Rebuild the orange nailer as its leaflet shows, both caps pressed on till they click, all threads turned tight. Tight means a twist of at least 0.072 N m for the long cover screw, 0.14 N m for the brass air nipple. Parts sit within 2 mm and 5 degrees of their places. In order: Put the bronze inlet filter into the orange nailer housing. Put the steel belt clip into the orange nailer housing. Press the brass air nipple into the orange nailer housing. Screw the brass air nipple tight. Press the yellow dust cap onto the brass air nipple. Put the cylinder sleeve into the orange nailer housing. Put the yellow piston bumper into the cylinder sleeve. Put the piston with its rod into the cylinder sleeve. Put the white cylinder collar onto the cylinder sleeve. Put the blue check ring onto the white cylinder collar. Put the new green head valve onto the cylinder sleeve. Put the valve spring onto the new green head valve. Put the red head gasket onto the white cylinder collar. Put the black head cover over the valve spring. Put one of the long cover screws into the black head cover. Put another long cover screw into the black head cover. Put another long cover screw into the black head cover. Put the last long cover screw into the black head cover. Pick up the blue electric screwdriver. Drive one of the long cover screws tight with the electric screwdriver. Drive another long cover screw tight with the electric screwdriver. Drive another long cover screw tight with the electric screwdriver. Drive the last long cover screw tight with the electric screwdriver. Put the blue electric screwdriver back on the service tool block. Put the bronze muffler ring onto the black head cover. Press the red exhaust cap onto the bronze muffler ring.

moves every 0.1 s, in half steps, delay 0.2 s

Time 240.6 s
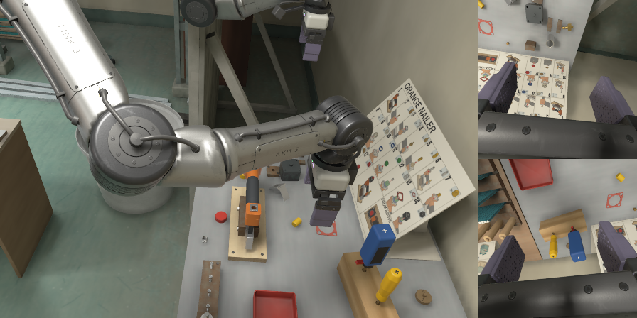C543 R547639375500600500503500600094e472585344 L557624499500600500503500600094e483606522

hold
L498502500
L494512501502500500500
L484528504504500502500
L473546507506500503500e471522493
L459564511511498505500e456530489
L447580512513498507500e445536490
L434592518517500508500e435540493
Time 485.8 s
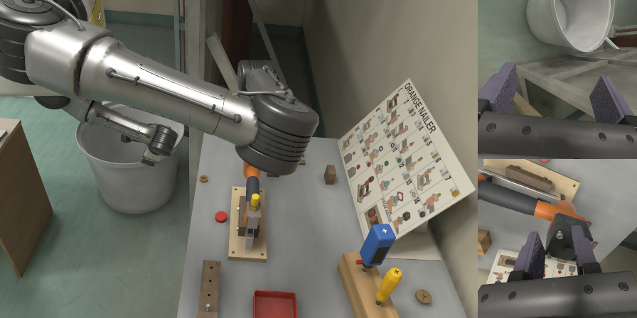C543 R518659442501600501450499586041e520590364 L443728506467572561527446580094e386658488

R474500398500472500500
R477500400500472500500
R477502400498470500500
R477508402498470500500e452482415
R477518402500470502500e446482418
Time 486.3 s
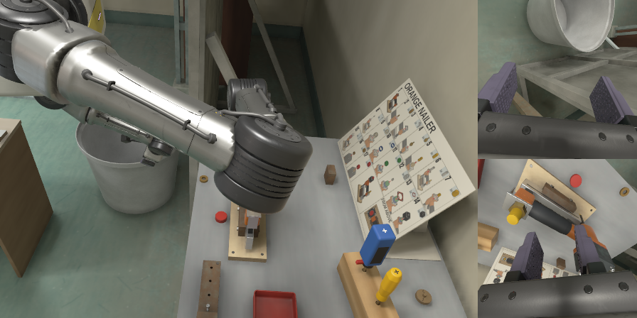C543 R512658417501600501429500571042e513584342 L443728506467572560527446580094e386658488

R477528406500470500500
R480540412498470500500
R481554418498470500500
R483564423500470500500
R482568428500472500500
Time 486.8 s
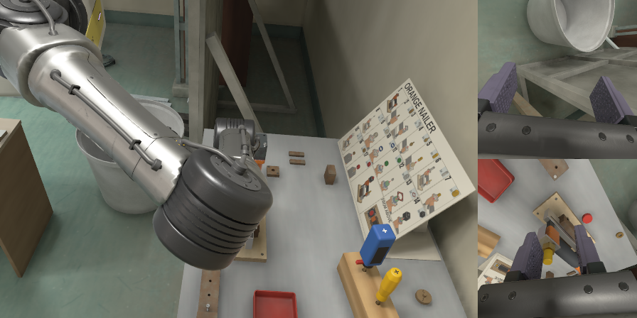C543 R506665391500600500412500548042e498582320 L443728506467572560527446580094e386658488

R482570430500472500500
R484572429500472500500e456522471
R484574429498472500500e459526475
R484574431498472498500e462528480
R485572435500472498500e470522485
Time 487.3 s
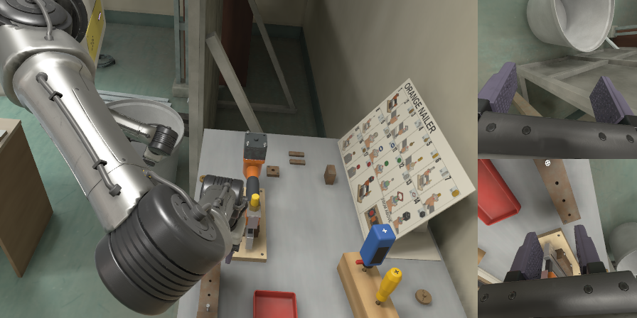C543 R501684371500600501402500522042e486587310 L443728506467572561527446580094e386658488

R488566449500478500500e485520496
R495556472500488500500
R499538492
R500518498
hold
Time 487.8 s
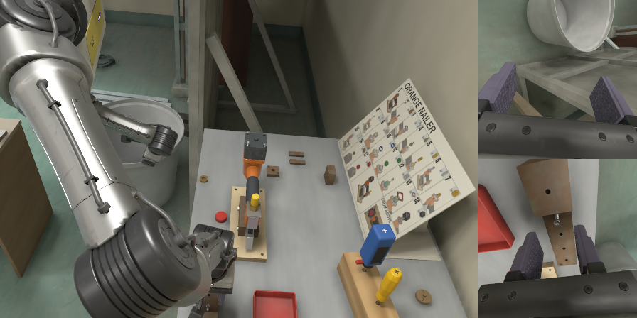C543 R498702358500600500400500503042e480593308 L443728506467572561527446580094e386658488

hold
hold
R500512502500500500480
R498526502
R498530502
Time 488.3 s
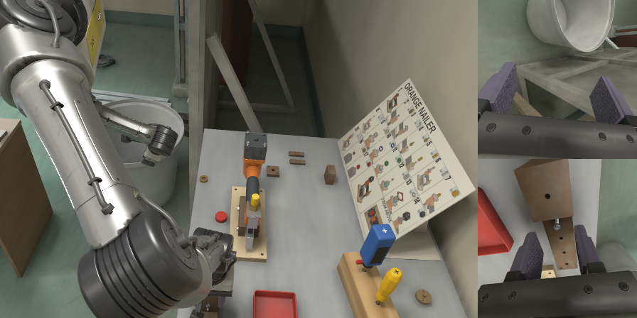C543 R498703358500600500400500503042e481595308 L443728506467572561527446580094e386658488

R500528500
R502516500
R500504500
hold
R500500500500500500478
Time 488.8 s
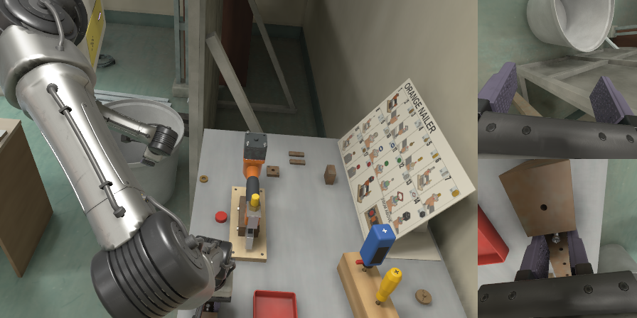C543 R498710359500600500400500503022e482599311 L443728506467572561527446580094e386658488

hold
hold
hold
hold
hold
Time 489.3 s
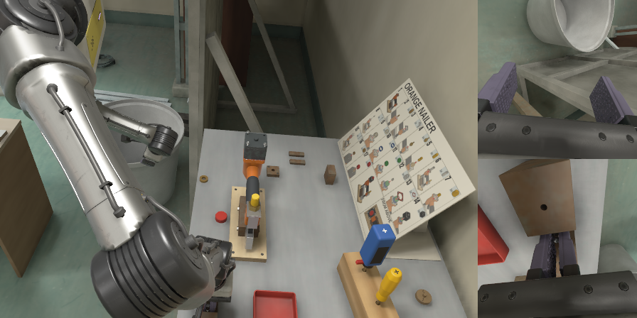C543 R498710358500600500400500503008e482599311 L443728506467572561527446580094e386658488

R500474500
R500450500
R500438498
R500438504
R507438525e501470492
R515442547
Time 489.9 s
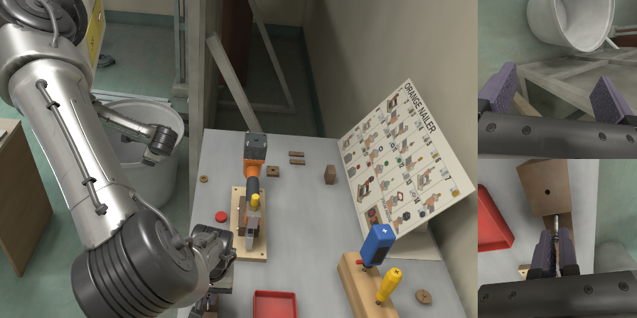C543 R498699358501600500400501503008e479594307 L443728506467572561527446580094e386658488

R524446570
R528450583
R528450589
R528450589
R528450587e560492552
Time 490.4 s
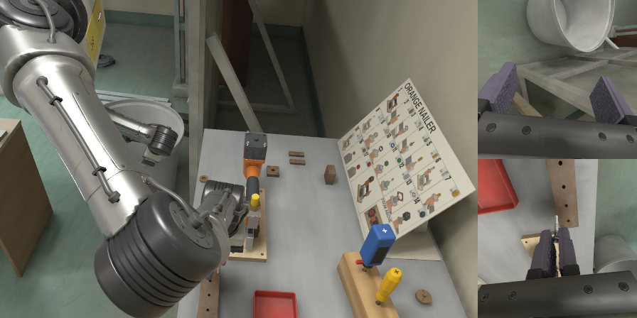C543 R504684375500600500400500503008e485589310 L443728506467572561527446580094e386658488

R528450587
R530448589
R530450589
R528450587
R528450589
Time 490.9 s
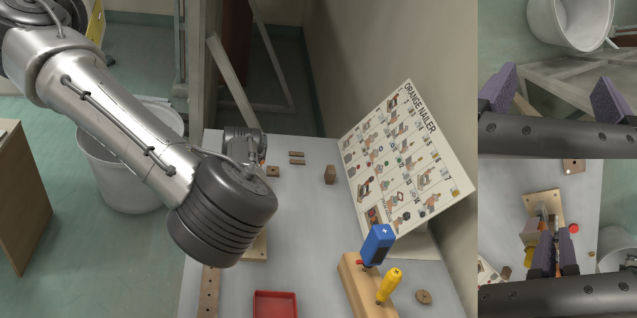C543 R511670399500600500400500503008e501588324 L443728506467572561527446580094e386658488

R528450589
R530450589e545478577
R530454589e541478580
R531458591e535484581
R529464593e532486585
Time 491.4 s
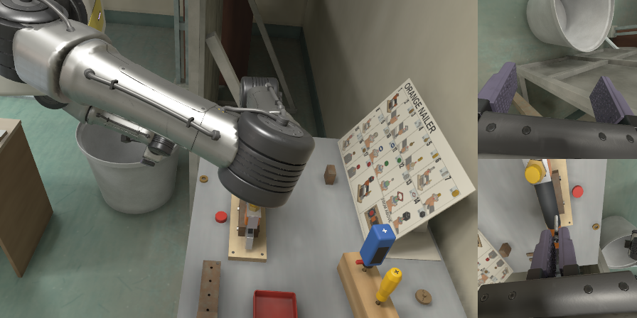C543 R519656423500600500400500503008e514584344 L443728506467572561527446580094e386658488

R531468595
R531474595
R531482591
R521508564
R510528533
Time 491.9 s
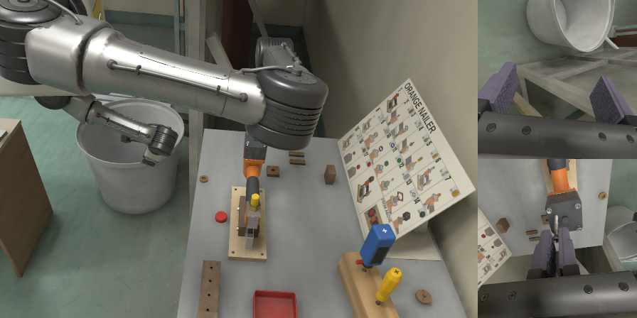C543 R527648449500600500400500503008e522581368 L443728506467572561527446580094e386658488

R503526510
hold
hold
hold
R498500500502500500500
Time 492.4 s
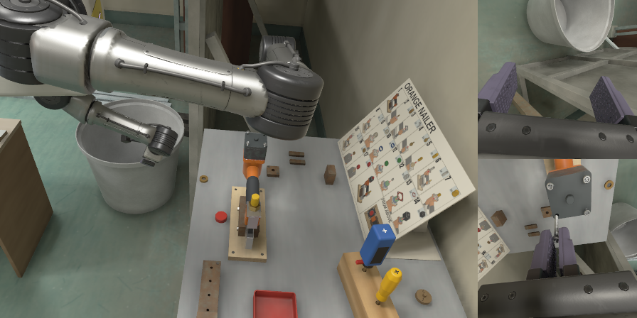C543 R530651456500600500400500503008e523584377 L443728506467572561527446580094e386658488

hold
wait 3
R500502500
R500504500
R500506500
R500506500
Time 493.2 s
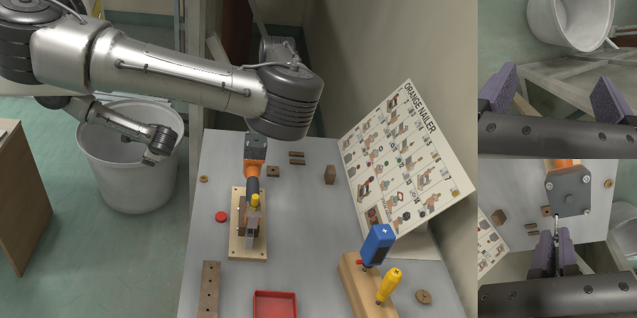C543 R530652456500600501400500503008e523584377 L443728506467572561527446580094e386658488

R500506500
R500506500
R500508500
R500510500
R500512500
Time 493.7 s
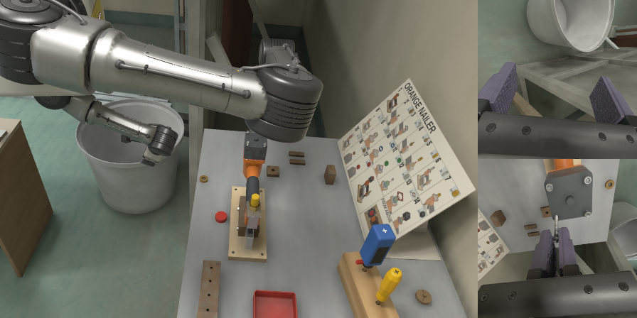C543 R530653456500600501400500503008e523585377 L443728506467572561527446580094e386658488

R500510500
R500510500
R500510502
R500510502
R500510500
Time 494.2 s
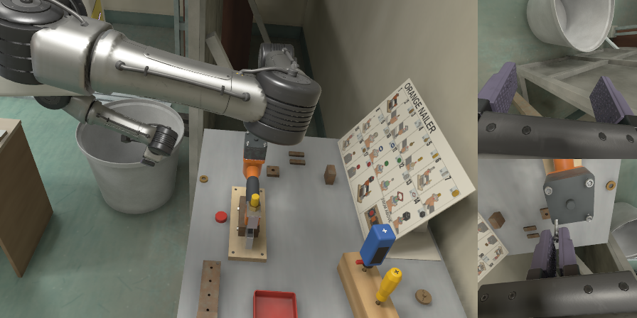C543 R530656456500600501400500503008e522587377 L443728506467572561527446580094e386658488

R500510500
R500510500
R500512500
R500512500
R500510500
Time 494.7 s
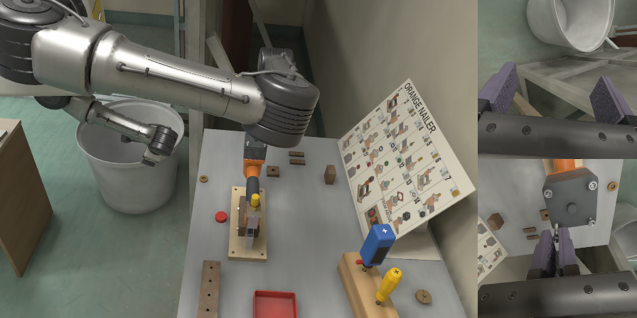C543 R530659456500600501400500503008e522589378 L443728506467572561527446580094e386658488

R500510500e500498502
R500510500
R500510500
R500508500
hold
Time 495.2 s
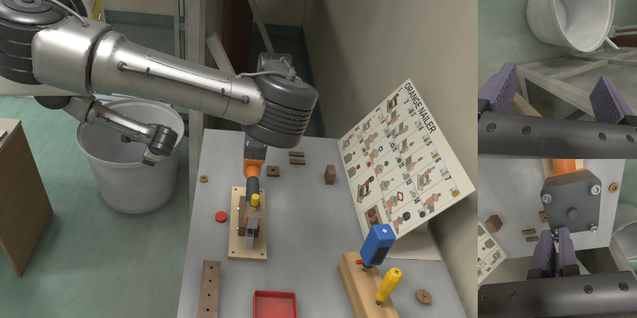C543 R530662456500600501400500503008e522590379 L443728506467572561527446580094e386658488

hold
R500500500500500500511
hold
hold
hold
R502496498500500500540
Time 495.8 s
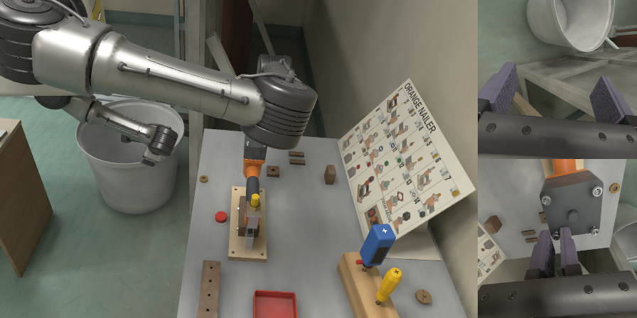C543 R530663456500600501400500503015e522590379 L443728506467572561527446580094e386658488

R507478491500498500540
R516464480500498500540
R537472455500496500538
R556490429
R565498418500496500500
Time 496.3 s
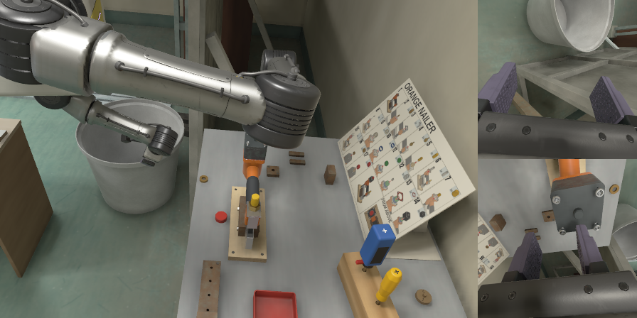C543 R532658453500600501400500502050e522588376 L443728506467572561527446580094e386658488

R567500418500494500500e492486445
R567500420500494500500
R567500420500494500500
R565502418
R565502418498496500500
